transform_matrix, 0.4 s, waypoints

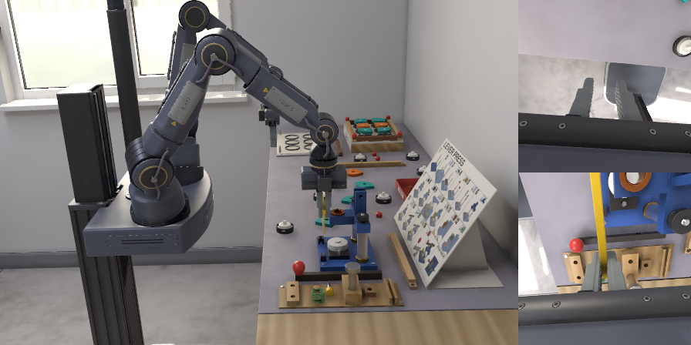R 499 -211 182, 0 3 -100, 100 -1 0, 7. L 367 275 227, 0 0 -100, 0 -100 0, 28. Base. Camera 406 -1514 772, -5 94 -34, 100 3 -5
right matrix: 0.006 1.000 0.000 0.499 1.000 -0.006 0.025 -0.211 0.025 -0.001 -1.000 0.182; gripper: 0.007
left matrix: 1.000 -0.001 -0.002 0.367 -0.001 -1.000 -0.003 0.275 -0.002 0.003 -1.000 0.227; gripper: 0.028
base: 0.000 0.000 0.000

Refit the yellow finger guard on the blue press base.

right matrix: 0.007 1.000 -0.001 0.496 0.999 -0.007 0.041 -0.162 0.041 -0.002 -0.999 0.113; gripper: 0.000
left matrix: 1.000 0.000 -0.003 0.367 0.000 -1.000 -0.001 0.276 -0.003 0.001 -1.000 0.227
